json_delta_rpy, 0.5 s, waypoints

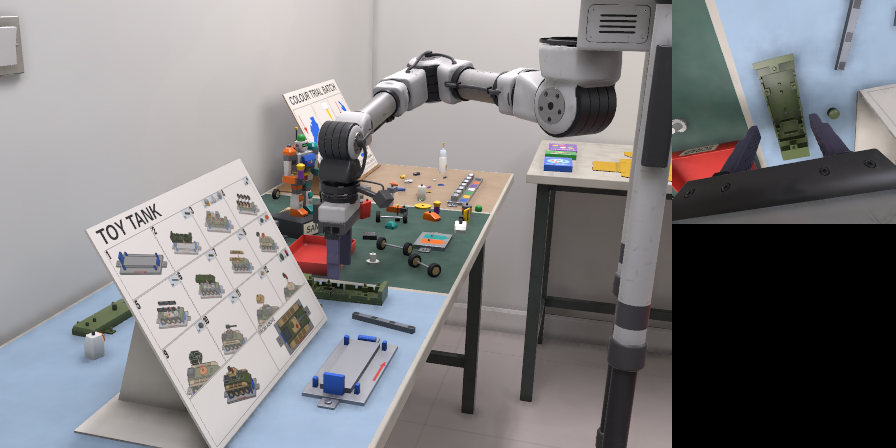R 609 139 57, 0 0 -100, -8 100 0, 68. Base. Camera 167 1378 520, 33 -90 -28, -94 -34 1

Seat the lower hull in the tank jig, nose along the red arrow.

{"arm": {"position": {"x": -7.7, "y": 3.6, "z": -42.0}}, "base": {"forward": 0.1, "left": 0.5, "turn_left": 0.0}}
